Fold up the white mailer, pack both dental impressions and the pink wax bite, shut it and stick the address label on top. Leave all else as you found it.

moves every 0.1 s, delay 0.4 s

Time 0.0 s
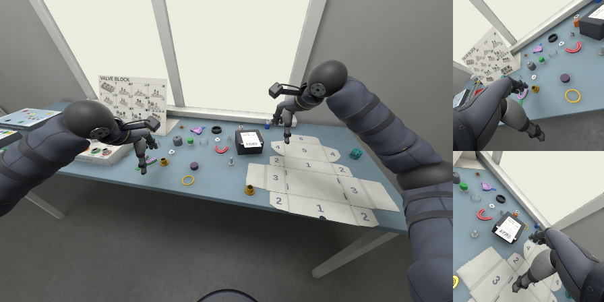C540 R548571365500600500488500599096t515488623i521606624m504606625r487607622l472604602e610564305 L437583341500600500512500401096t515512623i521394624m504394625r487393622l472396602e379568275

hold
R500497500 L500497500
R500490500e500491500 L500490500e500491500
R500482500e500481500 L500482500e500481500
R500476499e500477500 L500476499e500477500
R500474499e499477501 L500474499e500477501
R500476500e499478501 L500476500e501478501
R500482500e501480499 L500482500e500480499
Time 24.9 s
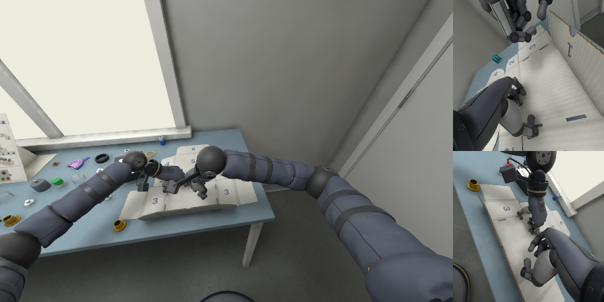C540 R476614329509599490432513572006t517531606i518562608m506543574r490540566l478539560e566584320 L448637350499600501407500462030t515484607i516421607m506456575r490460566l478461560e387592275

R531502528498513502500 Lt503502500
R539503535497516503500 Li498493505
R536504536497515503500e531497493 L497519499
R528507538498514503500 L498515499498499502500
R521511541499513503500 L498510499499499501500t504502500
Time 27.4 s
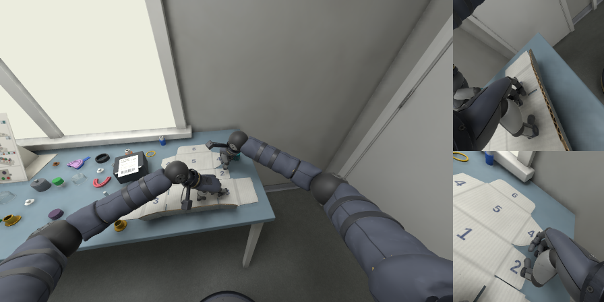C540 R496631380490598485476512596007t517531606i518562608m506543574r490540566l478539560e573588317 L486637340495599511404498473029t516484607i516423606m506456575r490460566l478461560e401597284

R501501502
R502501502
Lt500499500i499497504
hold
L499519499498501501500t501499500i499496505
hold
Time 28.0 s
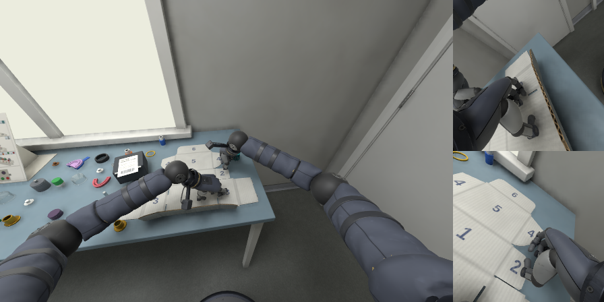C540 R496631379490598485476512596007t517531606i518562608m506543574r490540566l478539560e574588317 L486637340495599511404498473030t516484607i516423606m506456575r490460566l478461560e401597284

R500505502 Li499495505
R501512503 Lt501500500
R501517503 Li499493505
R502519503
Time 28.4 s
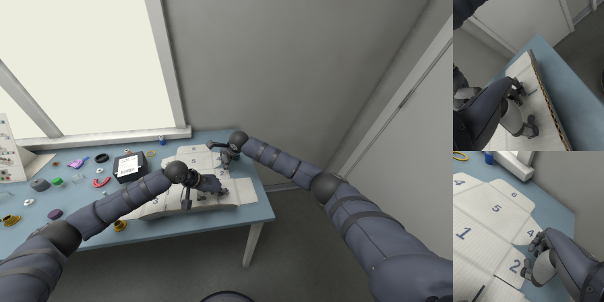C540 R497631379490598485476512596007t517531606i518562608m506543574r490540566l478539560e574588317 L486637340496599511404499473029t516484607i516424606m506456575r490460566l478461560e401597284

R502515501e502502498
R501508497 Li498492505
R502503494 Lt501501500i498491506
R502503493
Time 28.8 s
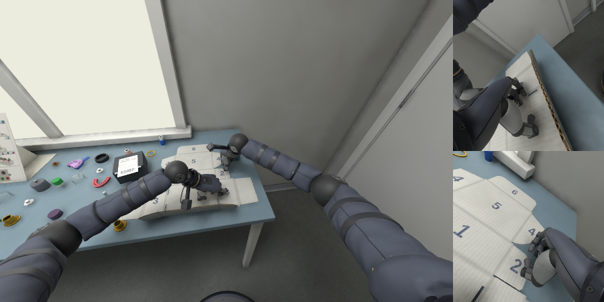C540 R497634379490598485476512596007t517531606i518562608m506543574r490540566l478539560e573590316 L486637340496599511404499473028t516483607i516424606m506456575r490460566l478461560e401597284

R502497494498500501500 Li498490506
R501487494494500503500i500497500
R500478493491501505500 Li498489506
R500475490490501507500i501491497 Lt501502500
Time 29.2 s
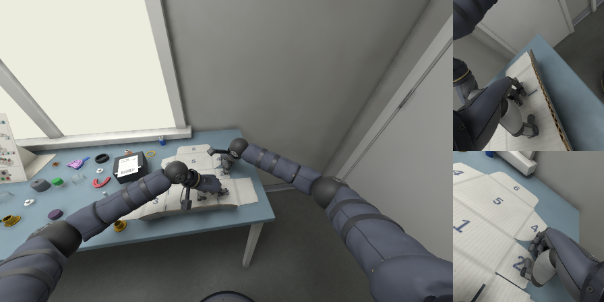C540 R497638378489598485476512596007t517531606i518563608m506543574r490540566l478539560e575591315 L486637340496599511404499473028t516483607i516424606m506456575r490460566l478461560e401598284

R500480488495501509500i502488495 Li498488506
R501487487503501510500i502485494
R501494487510500510500i503484493 Lt502502501i498487506
R502498487513499509500i503484494
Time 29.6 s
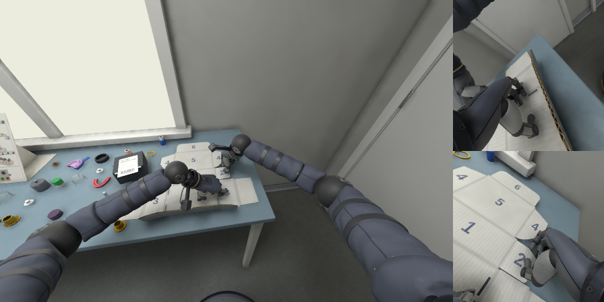C540 R498632375485597479476517596011t517531606i516571611m506543574r490540566l478539560e576589315 L486637339496599511404500474028t516483607i516424606m506456575r490460566l478461560e401598283

R501500487514498509500i503485494
R501502487514496510500 L498519499t502503501
R501503486512494510500i501490497e525512479 Li498486506
R502503485510491510500i500494499e525508480
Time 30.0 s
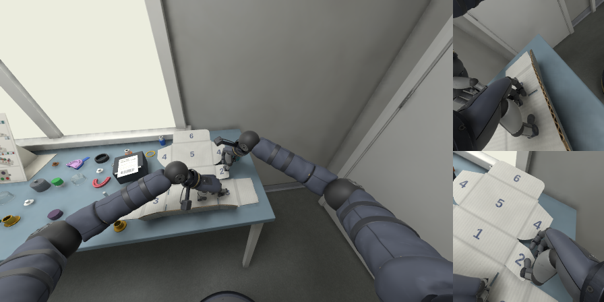C540 R497624371472595483476510597010t517531606i517568609m506543574r490540566l478539560e584591312 L486637339497599511403500474028t516483607i516424606m506456575r490460566l478461560e401598284

R502503485508489511500i500498501e524506480
R503500487508488512500i498507503e522502481 Li498485505
R502502487507488511500i498508504e521499483
R502504487507488511500i499507503 Lt502504500
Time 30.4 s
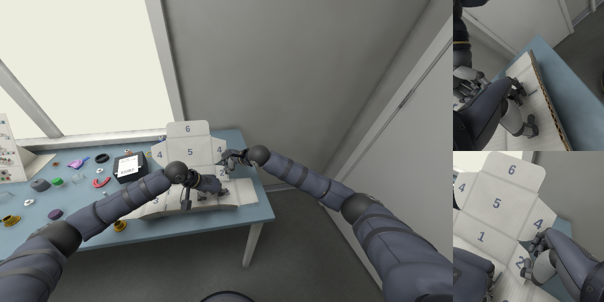C540 R497622367459591501471486595003t517531606i519556604m506543574r490540566l478539560e594596305 L486637340496599511404500474028t516483607i516424607m506456575r490460566l478461560e401598284

R502506488506487512500 Li498484505
R501507488505486512500
R502505494 Lt503504500
R501500505499502499500
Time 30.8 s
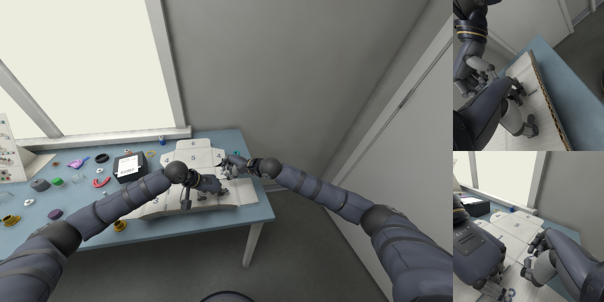C540 R498622360445583503460470586005t517531606i518559606m506543574r490540566l478539560e603597297 L486637340496599511404499474028t516483607i516424607m506456575r490460566l478461560e401598284

R499498513495509492500 Lt503505500
R498497517494513489500 Li498483505
R499498518493514489500
R499499519493513489500
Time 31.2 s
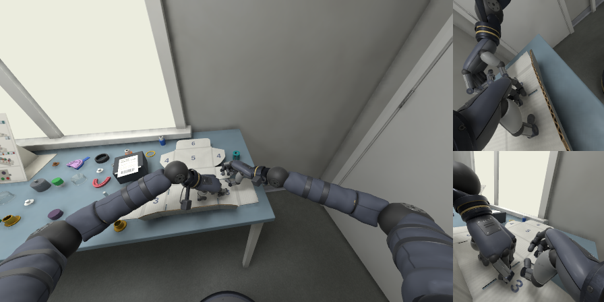C540 R498624355434575499451458576006t517531606i518562608m506543574r490540566l478539560e609593295 L486637340496599512403500474028t516483607i516424606m506456575r490460566l478461560e401598284

R498500520492512489500
R498501520491512489500e478493522 Li497482505
R498502519490510489500 Lt503506501
R498503518488507489500
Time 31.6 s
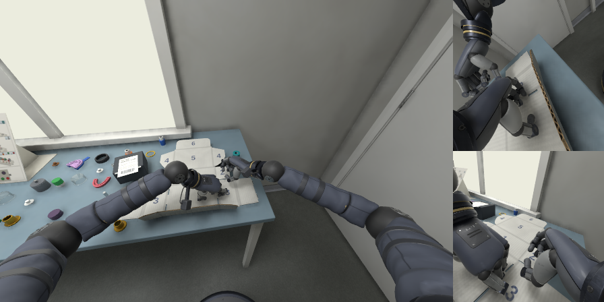C540 R498622361445584503461471587006t517531606i518562608m506543574r490540566l478539560e601598298 L486637340497599512403500474028t516483607i516424607m506456575r490460566l478461560e401598284

R497503518486505489500 L498518499t503506500
R497501521485503490500 L498514499498499502500
R501499520486501492500 L498509500499499502500i498484504
R515496512492500495500 L499505500500499502500t503505500
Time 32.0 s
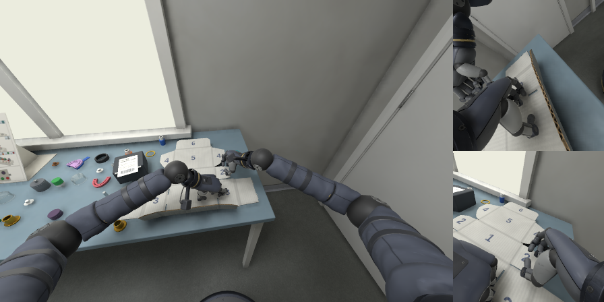C540 R497622367458591500471486595006t517531606i518562608m506543574r490540566l478539560e595595305 L486637340497599512403500474028t516483607i516423607m506456575r490460566l478461560e401597284

R528494503 L500498501
R535494499 L501486501498500502500t500501499i498491503
R531495498 L501478501t498495499i501509499m500500499l501500499
R517497498 L499484501t497492499i502518497m500500497r500500498l501499498
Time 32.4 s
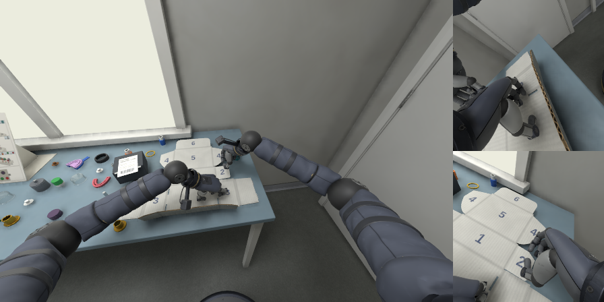C540 R498622374472594481475512596006t517531606i518562608m506543574r490540566l478539560e584587314 L486636339496599512404499473034t517487608i515419608m506456575r490460566l478461560e401597283

L498495500t498492499i502517496r500500497l501500497
L499500500t499500500i501504498m500500501r500500501l500500501
Lr500500502
hold
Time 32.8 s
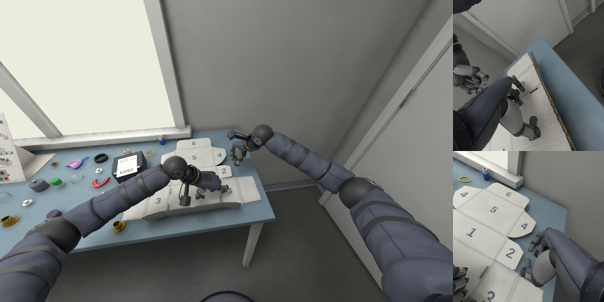C540 R510619373473594481476512596006t517531606i518562608m506543574r490540566l478539560e592586310 L485630339495599510404498473035t518485607i515415610m506456574r490460566l479461559e400594285

R500500500
R499499499
R499499498
R500500498
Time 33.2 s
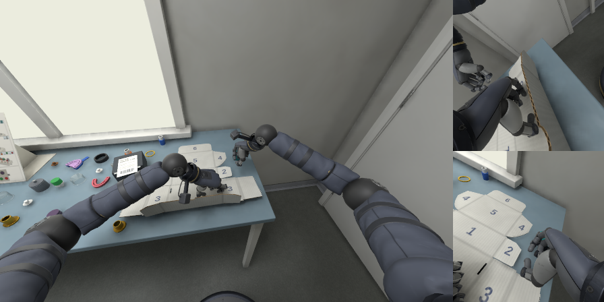C540 R511619373473594481476512596006t517531606i518562608m506543574r490540566l478539560e593586310 L486630339495599510404497473028t516483607i516424607m506456574r490460566l479461559e401594285

hold
hold
hold
Rt506506507i502495501m499499493r500499495l501499496
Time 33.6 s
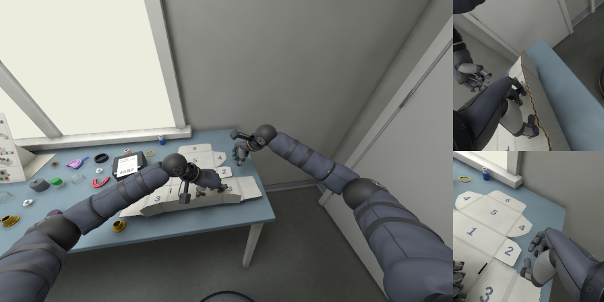C540 R510619373473594481475512596006t517531606i518562608m506543574r490540566l478539560e593586310 L486630339495599510404497473029t516484607i516423607m506456574r490460566l479461560e401594285

Ri502497502
Rt506512502i502505503m499499494r500498495l501499496
Rt505521492i501509504m500498495r500498496
Rt505521492i501510504
Rt504520490i501511503
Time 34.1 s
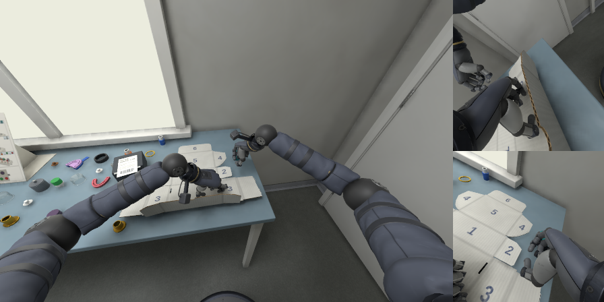C540 R510619373473594481476512596005t519532608i519561608m506543573r490540565l479539559e593586310 L486630339495599510404497473029t516484607i516423607m506456574r490460566l479461560e401594285

Rt503518489i501511503
Rt502517488i501511502
Rt502516489i501511502
Rt501514489i501512501
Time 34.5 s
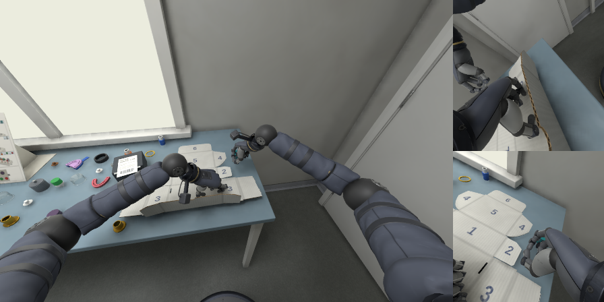C540 R510619373473594481476512596000t527555605i521569613m505541564r490538559l479538555e593586310 L486630339495599510404497473029t516484607i516423607m506456574r490460566l479461560e401594285

Ri501512500
Rt500506496i501512500
R501500500500499499500t500502499i501512499 L497499500499499500500t499503503i499497504
R504503500503495495500i501512498 L479495499497493498500t499507510i499489515
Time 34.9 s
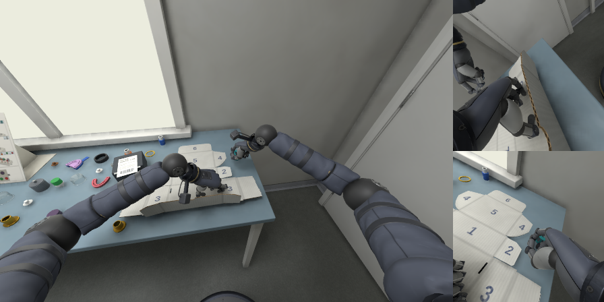C540 R510619373473594481476512596000t529573594i522582616m505541564r490538559l479538555e593586310 L486630339495599510404497473029t516484607i516423607m506456574r490460566l479461560e401594285

R507506499506491491500i501512497 L460491499496487497500t499515516i499482517
R508508499508488489500i501512497 L450489497495483496500t498517513
R508507500509488488500i501512496 L449488497495483496500t501513507
R509507500509488488500i501512495 L450488498494483496500i501497500
